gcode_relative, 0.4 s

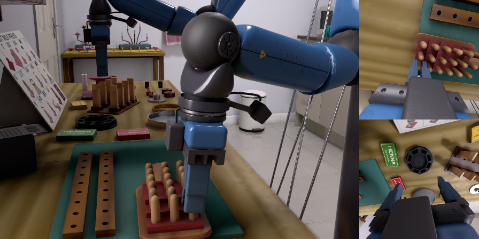R 582 -261 166, 0 0 -100, 0 -100 0, 94. L 457 374 60, 9 -1 -100, -4 -100 0, 11. Base. Camera 569 869 316, -18 -95 -26, -98 18 0

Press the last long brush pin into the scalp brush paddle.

T2 G91 G1 X0.2 Y-1.1 Z-4.3 A0.0 B0.0 C0.0 S21.1
